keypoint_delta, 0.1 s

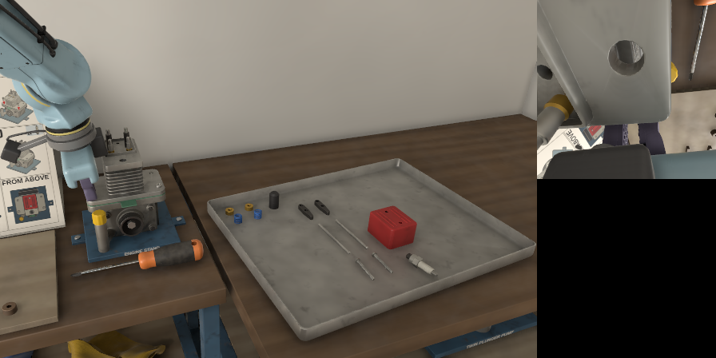R -276 402 692, 8 99 12, 38 8 -92, 9. Base. Camera 507, 1 48 88, 100 -3 0

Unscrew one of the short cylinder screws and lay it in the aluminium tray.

R498502500498502485507498513 B500500500
